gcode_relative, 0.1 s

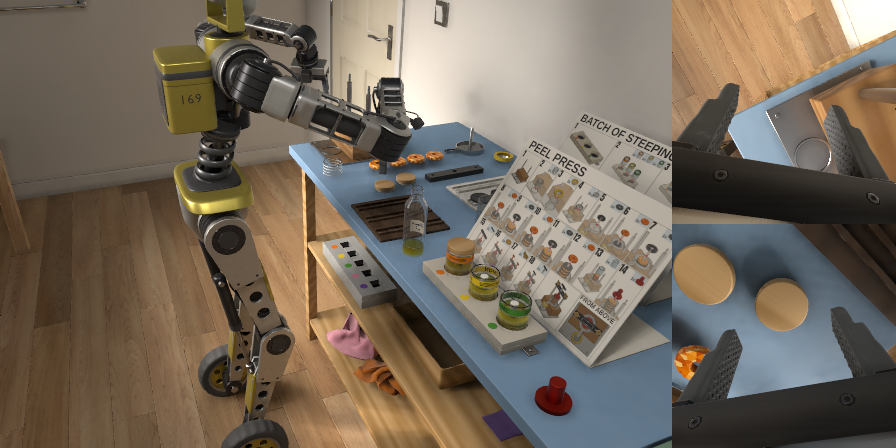R 442 -56 82, 0 0 -100, -63 -77 0, 75. L 384 367 170, 26 32 -91, 78 -62 0, 72. Base. Camera -234 -1356 716, 33 81 -49, 93 -37 0

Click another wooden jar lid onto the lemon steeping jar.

T1 G91 G1 X-0.7 Y0.5 Z-0.1
